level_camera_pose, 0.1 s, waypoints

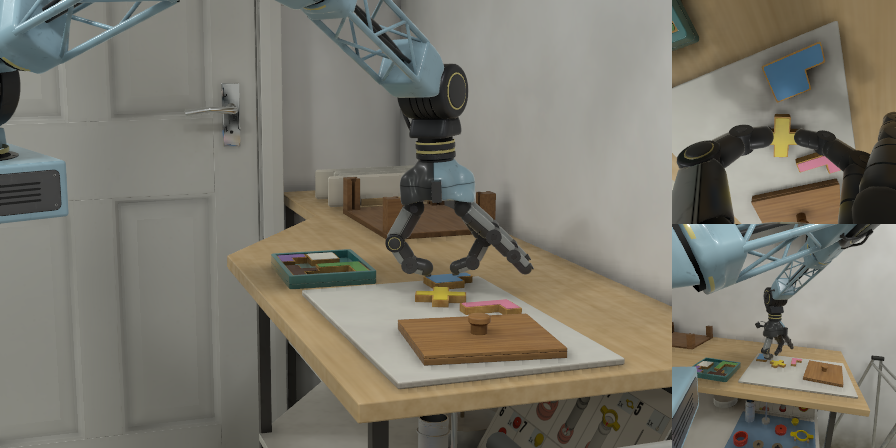R 160 391 1587, 6 100 -1, 99 -6 -11, 25, tips 0 -25 158, 30 125 157, 0 23 160, -30 125 157. Camera 438, 0 19 98, 100 1 0
R540598647506600499599494489025t500500500i500500500m500500500r500500500

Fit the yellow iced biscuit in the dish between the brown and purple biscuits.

R540599647506600500599494488025t500499500i500499500m500501501
